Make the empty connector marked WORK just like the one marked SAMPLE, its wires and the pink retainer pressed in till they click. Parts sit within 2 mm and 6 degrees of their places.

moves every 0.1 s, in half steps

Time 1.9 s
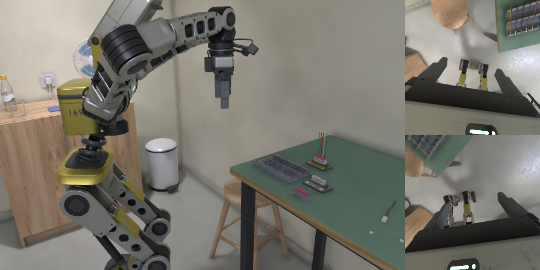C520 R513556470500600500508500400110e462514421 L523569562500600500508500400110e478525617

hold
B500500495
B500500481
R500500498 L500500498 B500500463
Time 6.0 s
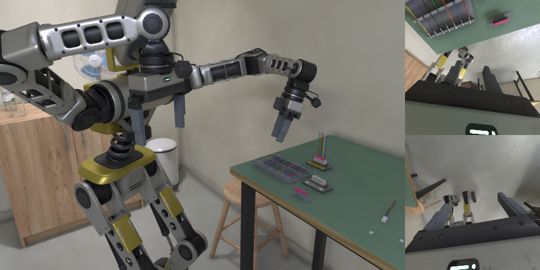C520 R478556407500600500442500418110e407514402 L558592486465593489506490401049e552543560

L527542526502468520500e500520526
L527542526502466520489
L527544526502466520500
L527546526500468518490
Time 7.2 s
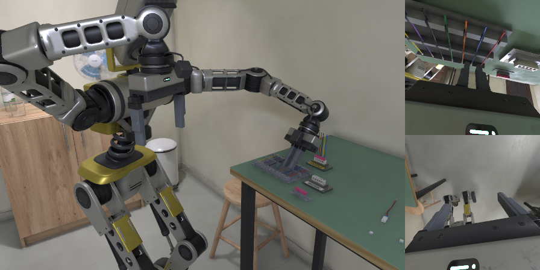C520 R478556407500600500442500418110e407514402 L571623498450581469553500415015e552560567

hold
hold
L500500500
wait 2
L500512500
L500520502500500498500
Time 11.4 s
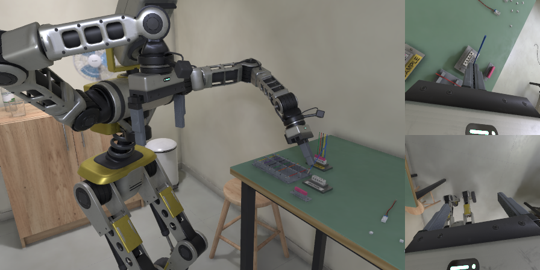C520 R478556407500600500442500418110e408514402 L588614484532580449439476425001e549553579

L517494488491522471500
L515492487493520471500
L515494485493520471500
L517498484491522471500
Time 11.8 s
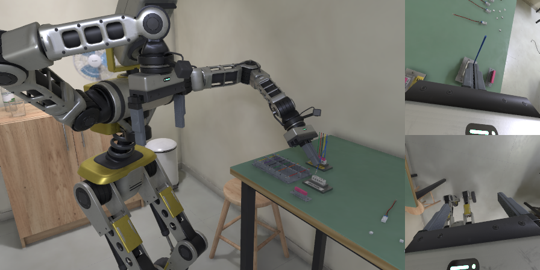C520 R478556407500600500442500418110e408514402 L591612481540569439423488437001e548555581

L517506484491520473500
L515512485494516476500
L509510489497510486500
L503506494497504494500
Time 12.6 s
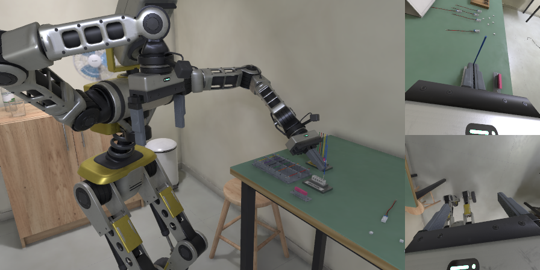C520 R478556407500600500442500418110e407514402 L594615478543558431415500447001e548559580

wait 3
L500502502
L500506502
L500512502
L500516500
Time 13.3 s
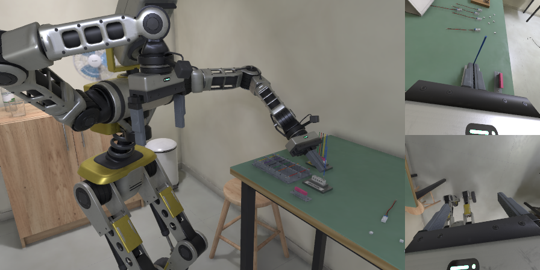C520 R478556407500600500442500418110e407514402 L594616478543558431415500447001e548560580

hold
L500504500
hold
L500500500
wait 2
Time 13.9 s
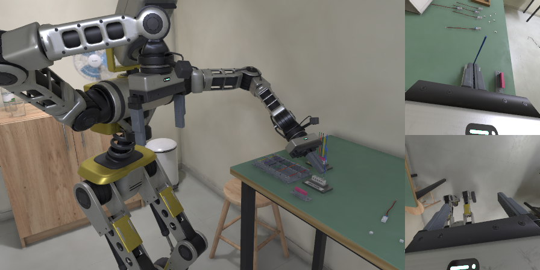C520 R478556407500600500442500418110e408514402 L594617478543558431415500447001e548561580

L500510500
L500518500
L500522500
L500520500
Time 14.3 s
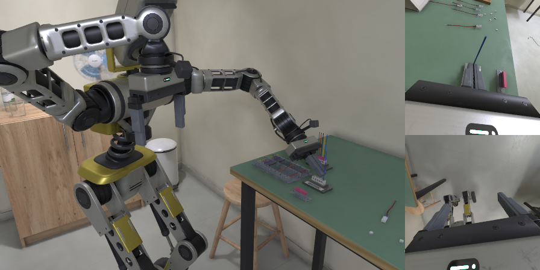C520 R478556407500600500442500418110e408514402 L594620478543558431415500447001e549563580

L498520502502500502500
L500524502
L500526502
hold
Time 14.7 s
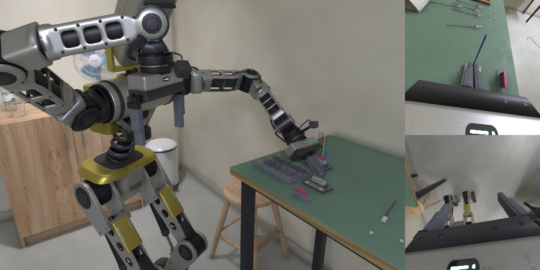C520 R478556407500600500442500418110e408514402 L594620478543557430415500448001e548563580

hold
L498514502
L498504502504500504515
hold
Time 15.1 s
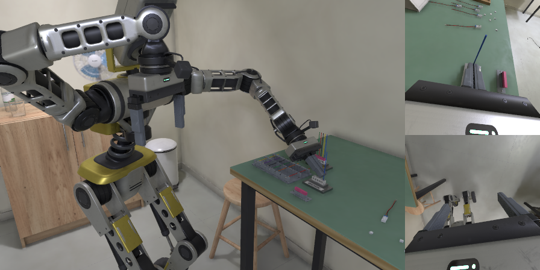C520 R478556407500600500442500418110e407514402 L594621478543558431415500448013e548563580

L500500500
hold
L498496504
L488488519503496506500
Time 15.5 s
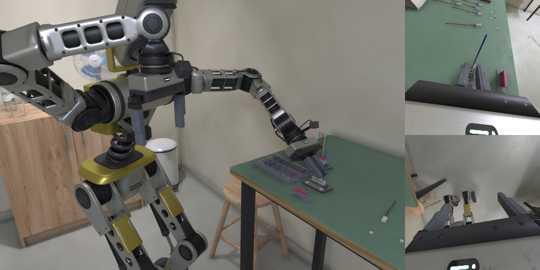C520 R478556407500600500442500418110e407514402 L594621478542559431415500448016e549562580

L475480536503492512500
L470486541504486520500
L471498537507480528500
L475502529509478529500e497482510
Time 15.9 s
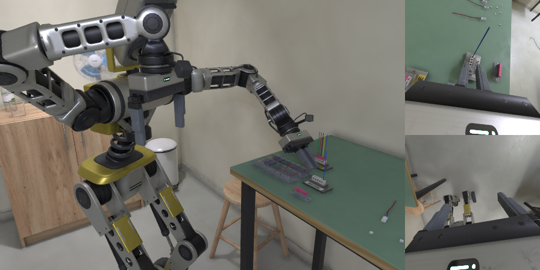C520 R478556407500600500442500418110e408514402 L588618486540566437421490439016e546559586

L477504528509478529500e499484506
L477504528507478531500e499488506
Re500498500 L474504527507478531500e497490506
L476504526507478529500
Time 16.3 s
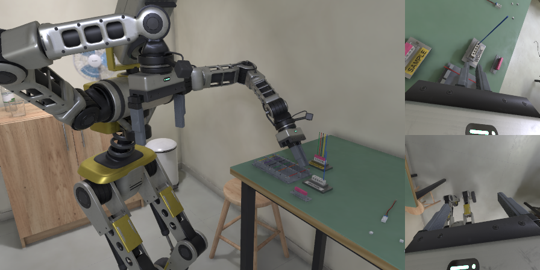C520 R478556407500600500442500418110e407514402 L583618492533578447437477426016e545556588

L477504528509480529500
L477504528509480531500
L476504526507478531500
L476502526507478529500
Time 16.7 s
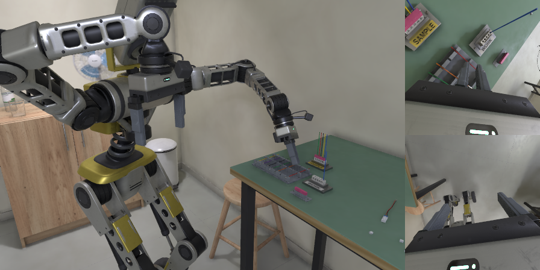C520 R478556407500600500442500418110e407514402 L578619498522587456456469416016e544555589

L476502526509478529500
L476504526509478529500
L476504526507478531500
L479504528507478531500
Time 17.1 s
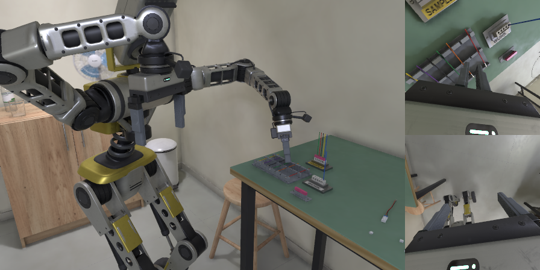C520 R478556407500600500442500418110e407514402 L572620504508593464479466408016e544555590

L479504528509478529500
L476504526509478529500
L476504526507480529500
L478504526507480531500
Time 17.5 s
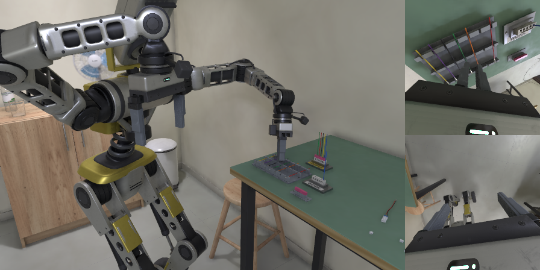C520 R478556407500600500442500418110e407514402 L567621510492595469502469405016e543555592

L478502526507478531500
L478502526509478529500
L477502528509478529500
L478504526507478529500
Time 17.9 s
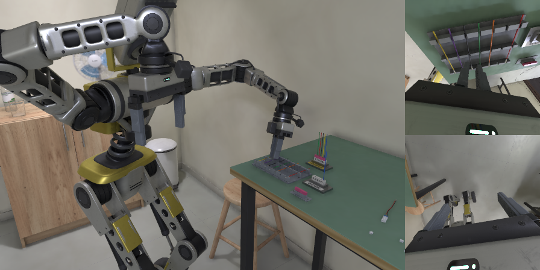C520 R478556407500600500442500418110e407514402 L562621516475592471524477406016e542556593

L478504526507478531500
L478502526509478531500
L478502526509480529500
L480504526507480528500e495500511
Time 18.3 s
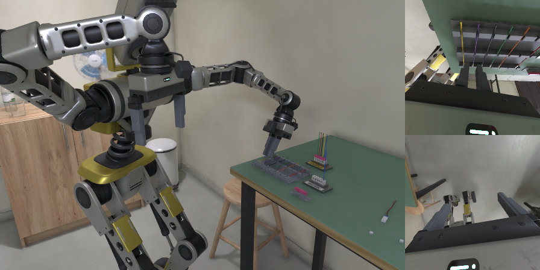C520 R478556407500600500442500418110e407514402 L557622521459586471543490410016e541557595

L482504524506482526500e495500511
L489502515504488518500e497502506
L495500507501494508500e498502504
L498500502500498502500
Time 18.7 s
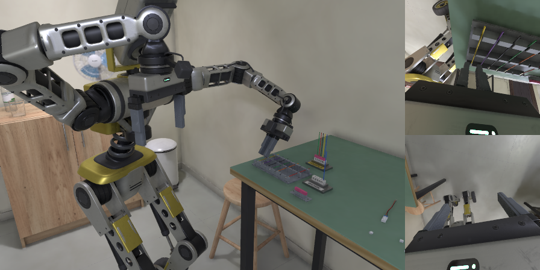C520 R478556407500600500442500418110e407514402 L555622525450581468553499415016e540557597

L498500500
hold
L500500500
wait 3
L500512500502500502500
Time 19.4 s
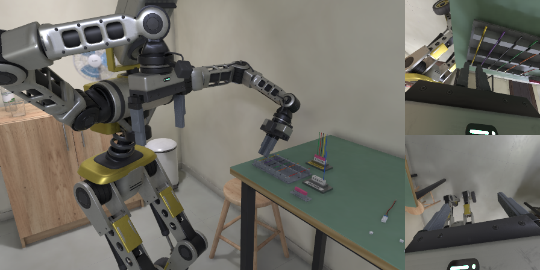C520 R478556407500600500442500418110e407514402 L554622525450581469553499415016e540557597

L500522500
L500522500
L500516500
L500508500
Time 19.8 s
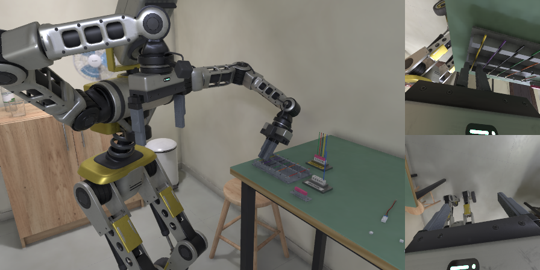C520 R478556407500600500442500418110e407514402 L554626525450581469553500415016e540558596

hold
hold
L500500500500500500484
hold
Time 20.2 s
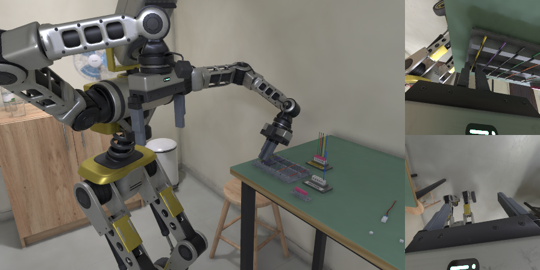C520 R478556407500600500442500418110e407514402 L554627525450581469553500415001e540558596

hold
hold
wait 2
L502480498497506490500
L504462496494512482500
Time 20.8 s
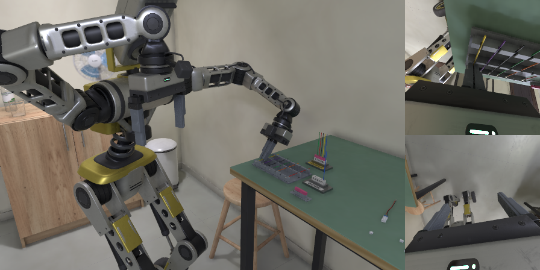C520 R478556407500600500442500418110e407514402 L555625525451582469551498414001e540558596

L511466487494518476500
L520482476493520472500
L523490472493522471500
L523492472493522469500
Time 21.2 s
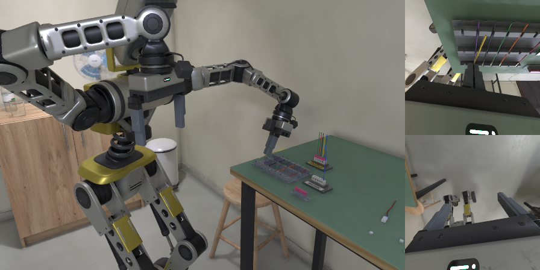C520 R478556407500600500442500418110e407514402 L558620521464589472536485408001e540556596

L523492470493522469500
L523494470493522471500
L525494470491522471500
L525494471491522471500e505488489
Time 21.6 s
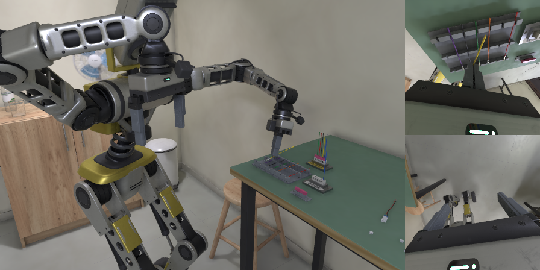C520 R478556407500600500442500418110e407514402 L564619514481594471516474405001e542555593

L523494472493522471500
L523494472493520471500
L523494472491520471500
L525494471491522471500
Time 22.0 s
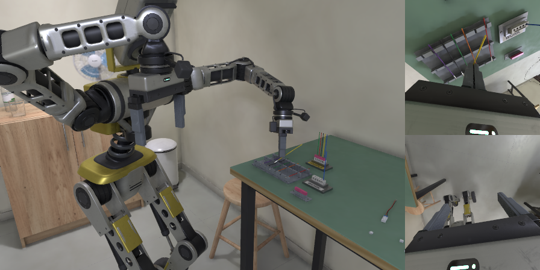C520 R478556407500600500442500418110e407514402 L569617508497595468494468406001e543553591

L525494470493522471500
L525494470493522469500
L525494470491522469500
L525494471491522471500
